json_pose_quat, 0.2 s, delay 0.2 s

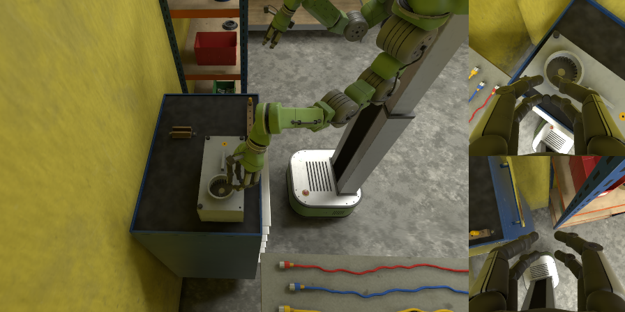R 431 -195 182, 40 -9 -91, -21 -98 1, 24, tips 18 -20 147, 18 20 147, -18 20 146, -18 -20 147. L 564 514 170, 34 23 -91, 56 -83 0, 11, tips 18 14 146, 18 -13 146, -18 -14 147, -18 14 147. Base. Camera 542 920 926, 4 -55 -83, -100 -2 -3
{"right": {"position": [0.431, -0.195, 0.182], "rotation": [0.025, 0.973, -0.102, 0.206], "gripper": 0.024, "thumb": [0.018, -0.020, 0.147], "index": [0.018, 0.020, 0.147], "middle": [-0.018, 0.020, 0.146], "ring": [-0.018, -0.020, 0.147]}, "left": {"position": [0.564, 0.514, 0.170], "rotation": [0.062, -0.934, -0.288, -0.202], "gripper": 0.011, "thumb": [0.018, 0.014, 0.146], "index": [0.018, -0.013, 0.146], "middle": [-0.018, -0.014, 0.147], "ring": [-0.018, 0.014, 0.147]}, "base": [0.000, 0.000, 0.000]}

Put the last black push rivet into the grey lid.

{"right": {"position": [0.431, -0.194, 0.182], "rotation": [0.026, 0.973, -0.102, 0.205], "gripper": 0.023, "middle": [-0.018, 0.020, 0.147]}, "left": {"position": [0.570, 0.579, 0.152], "rotation": [0.055, -0.944, -0.252, -0.207], "index": [0.018, -0.014, 0.146], "middle": [-0.018, -0.011, 0.145], "ring": [-0.018, 0.010, 0.145]}}
